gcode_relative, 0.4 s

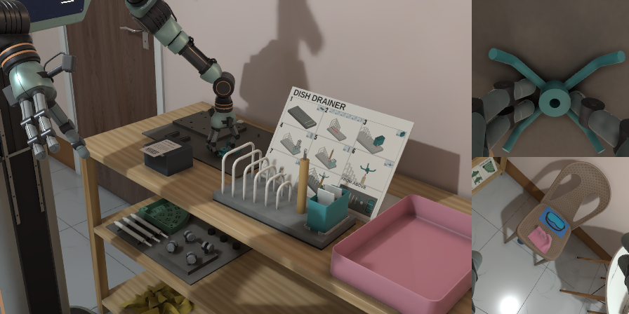R 505 -285 1231, 65 -9 -75, 41 -79 45, 126, tips 0 -75 146, 12 74 147, -12 74 147. L 181 608 803, -1 0 -100, 39 92 0, 29, tips 0 24 145, 12 -22 147, -12 -23 146. Base. Camera 1174 -802 1606, -50 75 -43, 83 56 1

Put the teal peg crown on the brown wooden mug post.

T1 G91 G1 X0.0 Y0.2 Z0.0
T2 G91 G1 X11.0 Y-7.1 Z52.8 A-2.5 B-0.5 C1.1 S14.4
